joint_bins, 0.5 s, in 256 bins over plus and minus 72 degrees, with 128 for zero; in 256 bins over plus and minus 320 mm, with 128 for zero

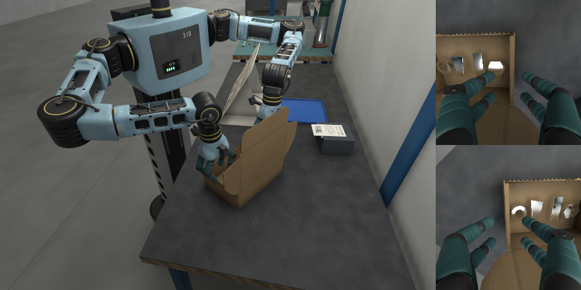R joints 78 46 -88 111 81 -81 -24, 433 -132 921, 0 9 -100, 2 100 9, 40, tips 19 -28 131, 19 28 131, -19 28 131, -19 -28 131. L joints 82 40 -94 108 84 -79 -22, 436 99 920, 0 -8 -100, 1 100 -8, 39, tips 19 28 131, 19 -28 131, -19 -28 131, -19 28 131. Torso joints 722. Base. Camera 844 -472 1435, -60 51 -62, 68 73 -6

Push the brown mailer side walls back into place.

123 126 121 124 121 137 127 74 128 129 128 128 126 128 128 126 128 128 130 128 122 127 122 126 121 136 129 66 128 126 127 128 131 127 128 131 127 128 125 127 128 128 128 128
